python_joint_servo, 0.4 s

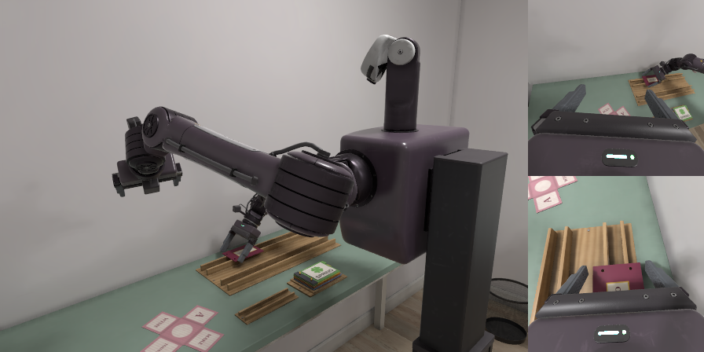R joints 74 -9 -111 17 -37 47 -132, 642 98 35, 0 69 -73, 100 0 0, 106. L joints 71 132 -55 120 -38 37 -82, 400 471 420, 78 -29 -56, -30 -95 8, 110. Torso joints 791. Base. Camera -410 780 648, 76 -61 -25, -63 -77 -3
right.servo_j([1.285, -0.162, -1.945, 0.291, -0.643, 0.815, -2.297])
right.gripper.move(0.106)
left.servo_j([1.234, 2.306, -0.958, 2.099, -0.670, 0.639, -1.435])
left.gripper.move(0.110)
torso.move(0.791)
base.move(0.000, 0.000, 0.000)

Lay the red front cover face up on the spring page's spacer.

right.servo_j([1.284, -0.170, -1.958, 0.279, -0.634, 0.827, -2.286])
right.gripper.move(0.087)
